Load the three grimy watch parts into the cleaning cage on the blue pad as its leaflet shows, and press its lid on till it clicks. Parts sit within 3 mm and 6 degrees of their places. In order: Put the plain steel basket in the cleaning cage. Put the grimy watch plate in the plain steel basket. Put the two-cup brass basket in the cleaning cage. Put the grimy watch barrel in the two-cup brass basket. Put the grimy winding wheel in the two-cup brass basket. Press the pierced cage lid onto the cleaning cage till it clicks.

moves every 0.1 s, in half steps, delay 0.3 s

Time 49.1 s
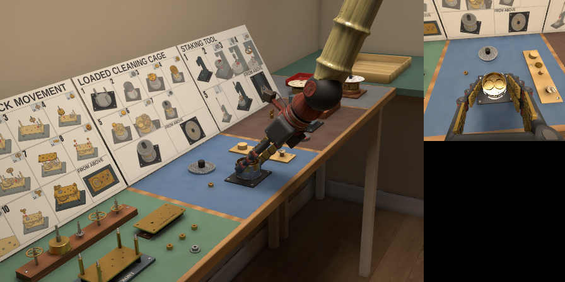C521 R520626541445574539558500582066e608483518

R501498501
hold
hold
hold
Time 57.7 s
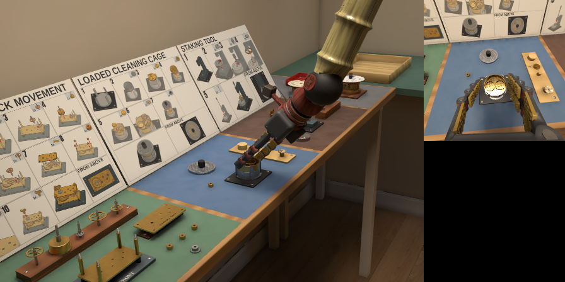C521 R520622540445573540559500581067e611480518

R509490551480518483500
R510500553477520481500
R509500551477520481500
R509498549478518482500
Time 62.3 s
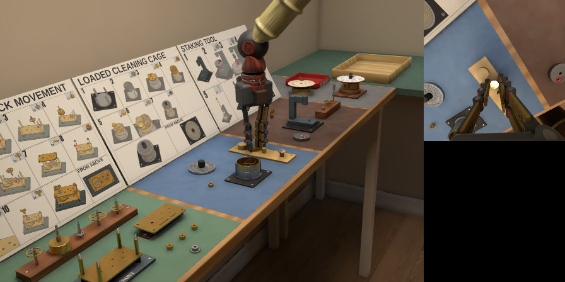C521 R525631583500600500591500542020e600492557

R503482500
R504468499
R510462493
R521474484
R526486479
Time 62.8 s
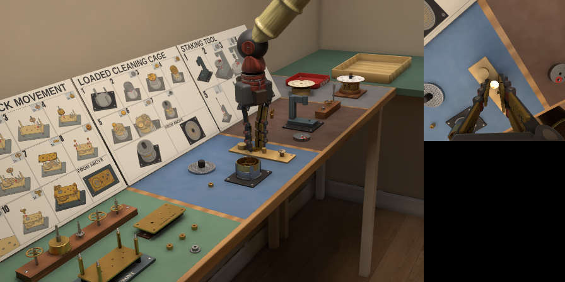C521 R525630583500600500591500542020e600491557

R528496477
R521504484
R512510492
R506510497
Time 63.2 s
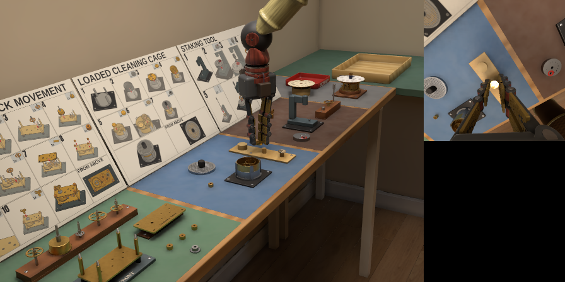C521 R528625580500600500591500542020e603486555

hold
R503498500
hold
hold
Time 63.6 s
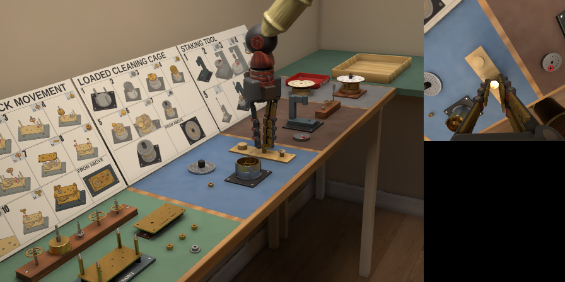C521 R530627578500600500591500542020e603486554

hold
hold
R503498500
hold
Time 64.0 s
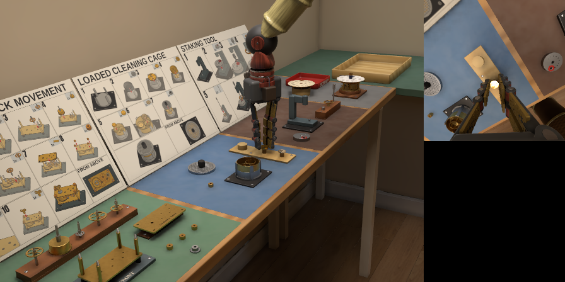C521 R530627578500600500591500542020e603486554

R503498500500500500515
hold
hold
hold
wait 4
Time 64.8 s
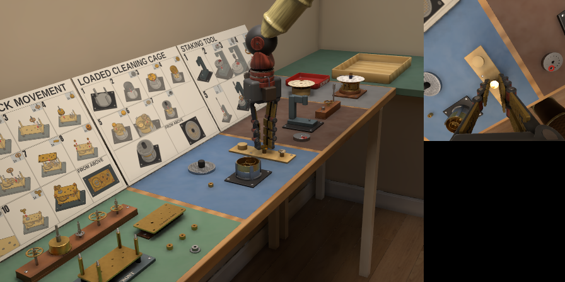C521 R530627578500600500591500542025e603486554

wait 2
R503492500
R503486500
R503480500
R503478500501500501500
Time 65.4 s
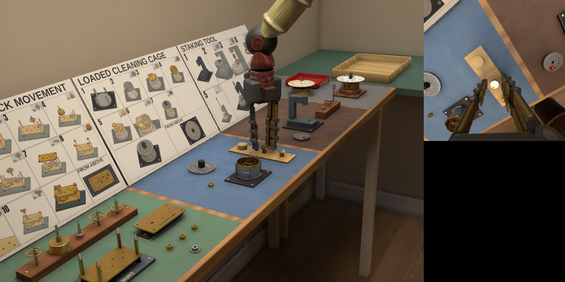C521 R530627578500600500591500542035e603486554

R503482500507496505500
R503488500515492508500
R504492499524488511500
R504490496529484514500
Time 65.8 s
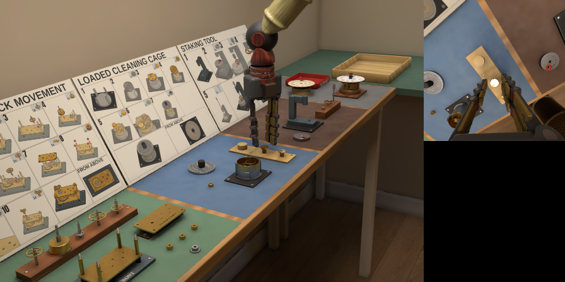C521 R530624577500600501591500542035e604484553

R504490496530482516500
R504492496529482517500
R503492497527482518500
R506494497526484517500
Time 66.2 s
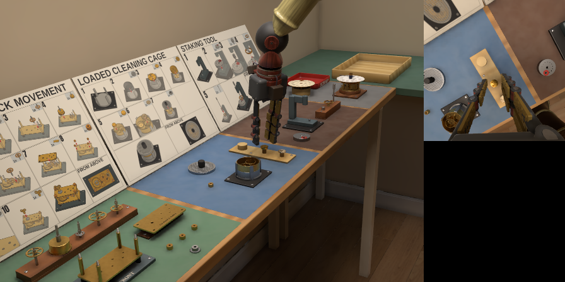C521 R531623577491598516587500550035e607479548

R506494497523486517500
R506496497522486515500
R506496497520486517500
R506496497522484518500
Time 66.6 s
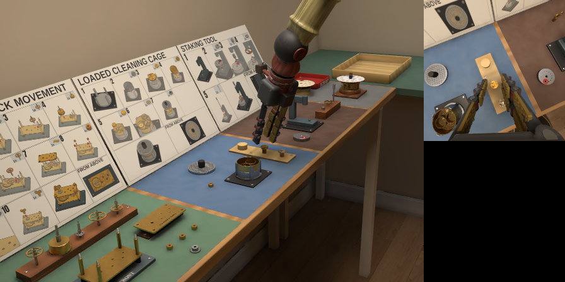C521 R531622576477592532580500560035e610475542

R507498499523484522500
R507500499524482524500
R507502496523482525500
R506502497523482525500
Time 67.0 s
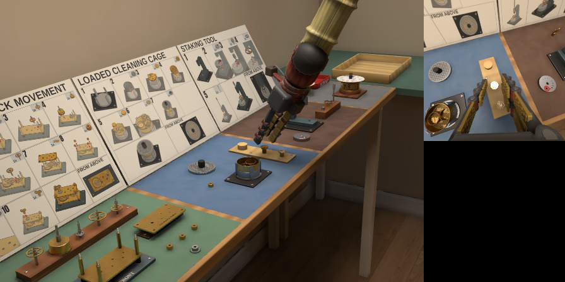C521 R532622576463583542574499568035e613476538

R506502497521482526500
R506502500521482526500
R507502499520482528500
R507502499520482528500
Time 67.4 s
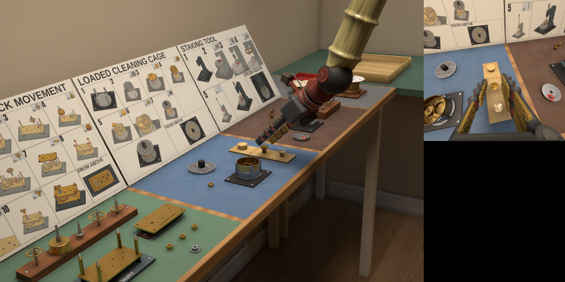C521 R533623575444568548565499576035e618482535

R507502499520482528500
R507500499516484523500
R506500500511488517500
R504496502505494512500
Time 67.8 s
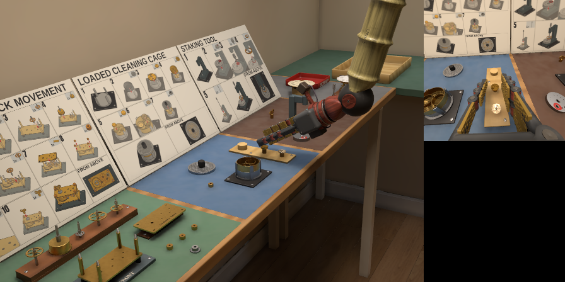C521 R534624574427549548555500584035e618490536

R504498502503498506500
hold
hold
R503496503
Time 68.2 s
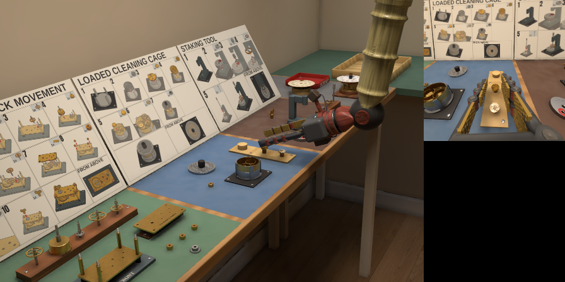C521 R534625574419538545549500587035e617498538

hold
hold
hold
hold
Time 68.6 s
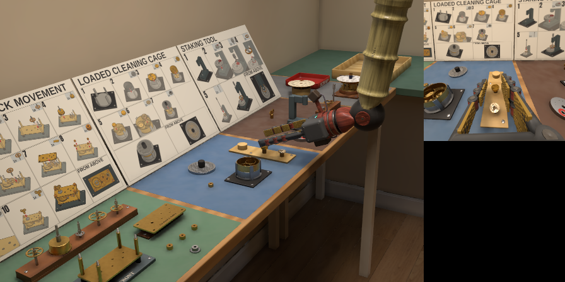C521 R534625574419537546549500587035e617498538

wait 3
R501504501
R500510503500498500500
R498514504
R497512506
R498508504
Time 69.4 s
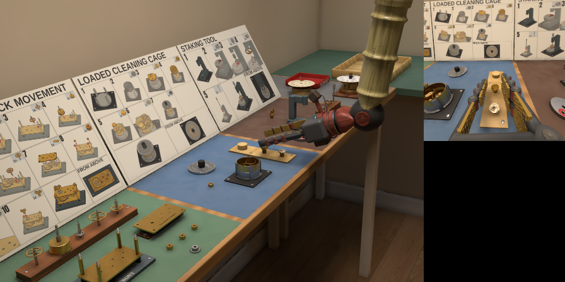C521 R534625574419537546549500587035e616498539

R500504503
R501500501
hold
hold
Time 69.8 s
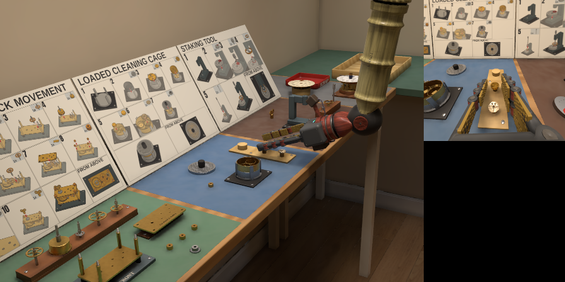C521 R533628575419537545548500588035e615501540

R503498503499500501480
hold
hold
R503496500
hold
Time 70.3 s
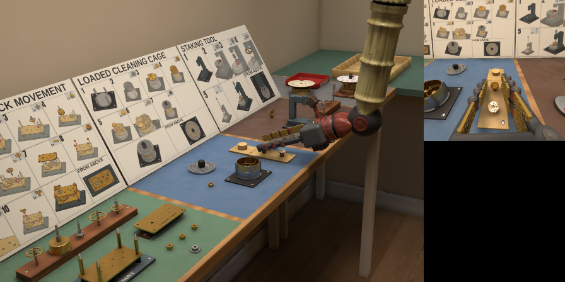C521 R533629575419537545548500588035e615502540

hold
hold
hold
hold
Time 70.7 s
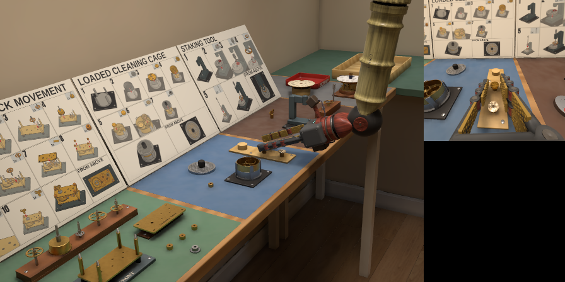C521 R533629575419537545548500588025e615502540

R501496501500500500494
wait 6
R503476500
R501456499499502501500
R499442493484506509500
R498444486468514516500
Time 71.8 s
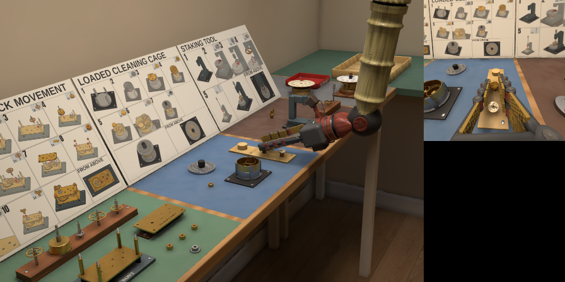C521 R533629575419537545548500588020e615502540

R494444478455520525500
R489448470449522527500
R489462464445524529500
R486476461445524529500
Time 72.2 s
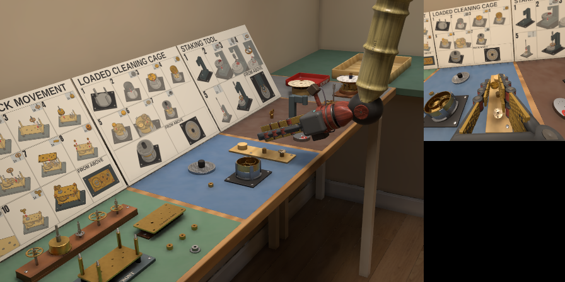C521 R533620574419538544552512585020e619494538

R485486460445524529500
R482490457446524530500
R482492454443524530500
R482492454443524530500
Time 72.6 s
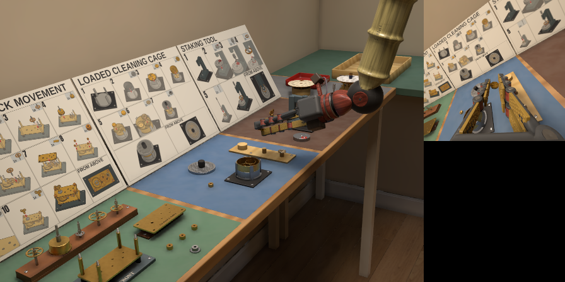C521 R531612568419538544558546567020e623488532

R482492454445524529500
R481494452445524529500
R480496451445524529500
R481500450445524529500
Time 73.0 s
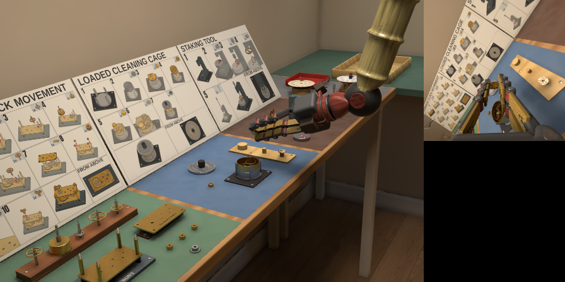C521 R526611558419539543553580528020e624488527

R480500448445524529500
R480500448444524527500
R480500448444524527500
R481502450445524529500
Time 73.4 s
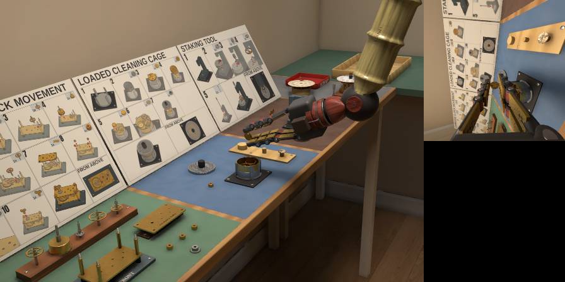C521 R522611548418539542537592487020e623490521

R482506451445524529500
R481508452444524527500
R484510453444524527500
R484510453444524527500
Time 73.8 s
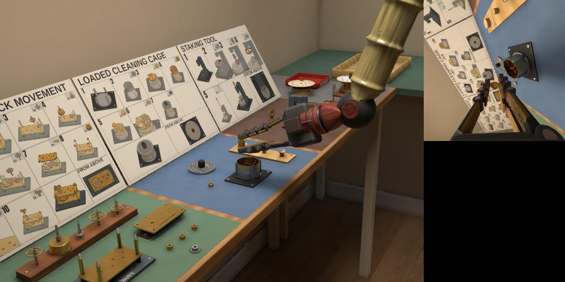C521 R518612537418540541514584447020e623492515

R484512455444524527500
R484514455444524527500
R485520460444524527500
R486528464445524526500
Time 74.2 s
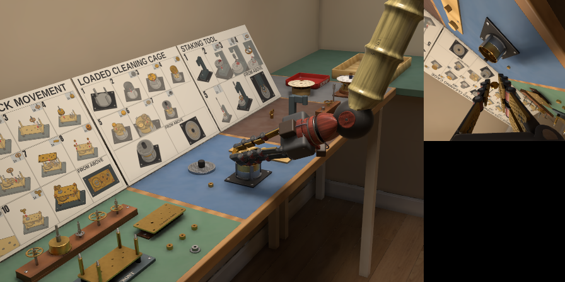C521 R514615527418540540489558419020e622496510

R491540476452520522500
R495544486464516517500
R500538494480508510500
R501526499
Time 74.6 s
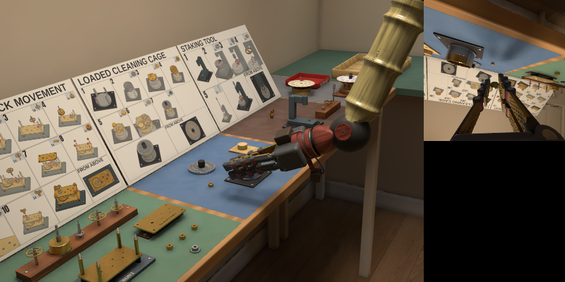C521 R510619519417541539468524408020e621503506

R504514502499500501500
R504506502
hold
hold
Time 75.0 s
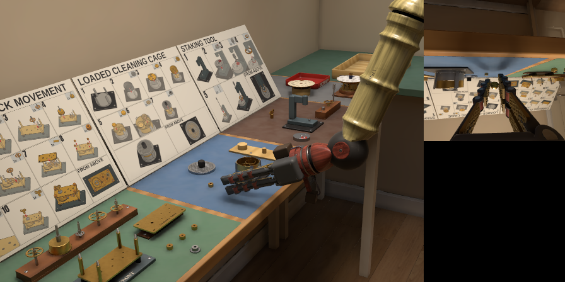C521 R509628516417541538458501409020e619510505

hold
hold
hold
hold
hold
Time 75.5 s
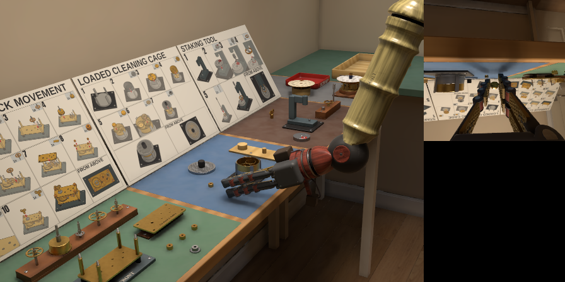C521 R509629516417541538458500409020e618511505

hold
R503498500
R503502500
R503504500
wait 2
R503496503500502500514
Re518518505
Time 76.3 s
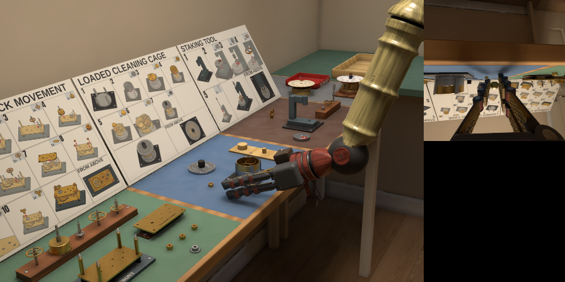C521 R509630516417541538458501409020e618512505

Re517518506
hold
hold
hold
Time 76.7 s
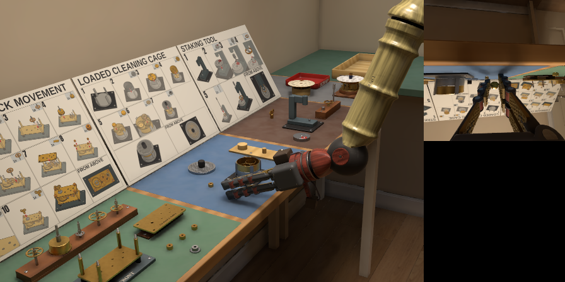C521 R509630516417541539457501410022e618512505

hold
hold
R503482500501498499500
R503468500505496493500
